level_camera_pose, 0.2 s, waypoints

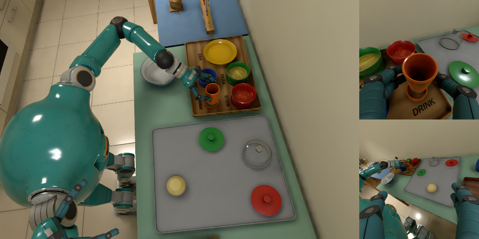R -278 636 81, 61 50 62, 54 30 -78, 126, tips 0 -75 146, 12 74 147, -12 74 147. L 46 864 568, 76 57 -32, -39 -1 -92, 49, tips 0 34 145, 12 -32 147, -12 -32 147. Base. Camera 1761, -9 88 46, 100 10 0
R431659270561550562554530422126t500500500i500500500m500500500 L512716392576557468461499408049t500500500i500500500m500500500 B500500500

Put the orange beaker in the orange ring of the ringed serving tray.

R431659270561550561554530422126 L510719393576556468462499407035t500490499i500509499m500508499
